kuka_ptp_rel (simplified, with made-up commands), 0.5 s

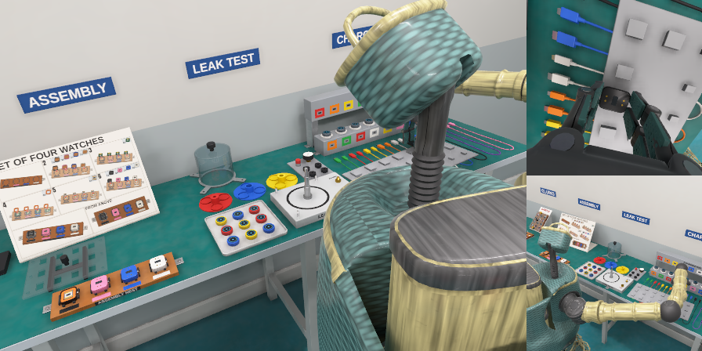R joints 116 54 64 90 104 86 -75, 800 -407 829, 0 -1 -100, -96 -29 1, 45. Torso joints 416. Base. Camera -403 284 1459, 87 -8 -49, -15 -98 -11

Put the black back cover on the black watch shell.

PTP_REL {A1 1.74, A2 -6.89, A3 1.41, A4 7.48, A5 2.99, A6 -1.40, A7 22.13}
GRIP(41.6)
